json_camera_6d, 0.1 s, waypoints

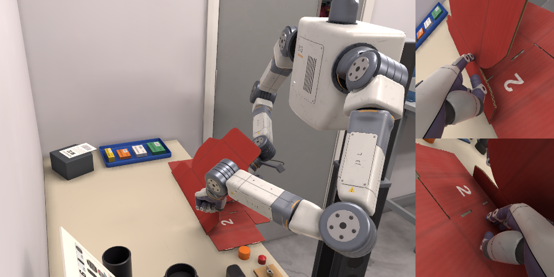R 75 219 1260, -30 92 26, -67 -1 -74, 30, tips 16 63 109, 21 106 124, 5 110 126, -13 107 122, -28 105 102. L 20 241 1094, -2 93 36, 27 35 -90, 0, tips 28 -83 87, 31 -143 97, 6 -41 64, -10 -38 58, -21 -38 55. Base. Camera 710, 4 -91 -41
{"right": {"position": [0.075, 0.219, 1.260], "rotation": [0.676, 0.397, -0.620, -0.673, -0.008, -0.739], "gripper": 0.030, "thumb": [0.016, 0.063, 0.109], "index": [0.021, 0.106, 0.124], "middle": [0.005, 0.110, 0.126], "ring": [-0.013, 0.107, 0.122], "little": [-0.028, 0.105, 0.102]}, "left": {"position": [0.020, 0.241, 1.094], "rotation": [0.962, -0.077, 0.263, 0.273, 0.348, -0.897], "gripper": 0.000, "thumb": [0.028, -0.083, 0.087], "index": [0.031, -0.143, 0.097], "middle": [0.006, -0.041, 0.064], "ring": [-0.010, -0.038, 0.058], "little": [-0.021, -0.038, 0.055]}, "base": [0.000, 0.000, 0.000]}

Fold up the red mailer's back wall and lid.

{"right": {"position": [0.073, 0.225, 1.265], "rotation": [0.677, 0.397, -0.620, -0.684, 0.028, -0.729], "gripper": 0.036, "thumb": [0.016, 0.055, 0.114], "index": [0.021, 0.106, 0.124], "middle": [0.007, 0.105, 0.127], "ring": [-0.013, 0.107, 0.122], "little": [-0.028, 0.104, 0.102]}, "left": {"position": [0.028, 0.244, 1.098], "rotation": [0.962, -0.078, 0.264, 0.274, 0.334, -0.902], "gripper": 0.000, "thumb": [0.029, -0.083, 0.087], "index": [0.022, -0.141, 0.099], "middle": [0.006, -0.040, 0.065], "ring": [-0.011, -0.038, 0.058], "little": [-0.021, -0.038, 0.055]}, "base": [0.000, 0.001, 0.000]}
